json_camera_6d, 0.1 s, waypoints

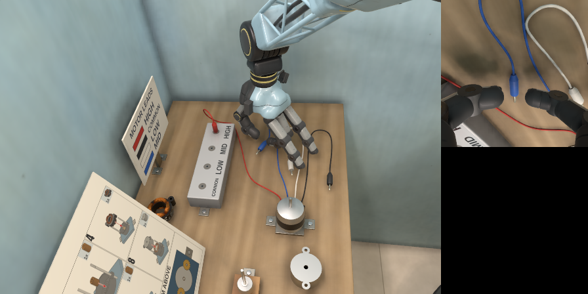R 108 -18 942, 7 74 67, 76 40 -51, 24, tips 0 -25 158, 30 124 157, 0 23 160, -30 125 157. Camera 725, -13 -66 -74
{"arm": {"position": [0.108, -0.018, 0.942], "rotation": [0.647, -0.546, 0.533, 0.760, 0.399, -0.514], "gripper": 0.024, "thumb": [0.000, -0.025, 0.158], "index": [0.030, 0.124, 0.157], "middle": [0.000, 0.023, 0.160], "ring": [-0.030, 0.125, 0.157]}}

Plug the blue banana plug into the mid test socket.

{"arm": {"position": [0.112, -0.003, 0.959], "rotation": [0.648, -0.544, 0.533, 0.759, 0.403, -0.512], "gripper": 0.025, "thumb": [0.000, -0.025, 0.158], "index": [0.030, 0.124, 0.157], "middle": [0.000, 0.023, 0.160], "ring": [-0.030, 0.124, 0.157]}}
